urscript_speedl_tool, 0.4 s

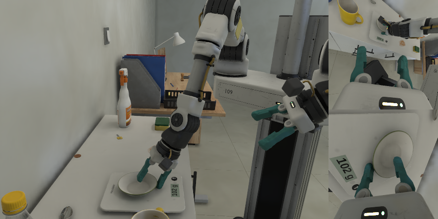R -26 417 617, -45 89 -8, -87 -46 -16, 45. L 213 205 500, -73 61 31, 9 -37 93, 72. Camera 464, 1 32 95, 100 -3 0

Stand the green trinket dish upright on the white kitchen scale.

speedl(in_tool([-0.001, -0.021, -0.039, 0.00, 0.00, 0.00]), a=5) # right
rq_move(96) # right
speedl(in_tool([-0.001, 0.000, -0.002, 0.00, 0.00, 0.00]), a=5) # left
rq_move(0) # left
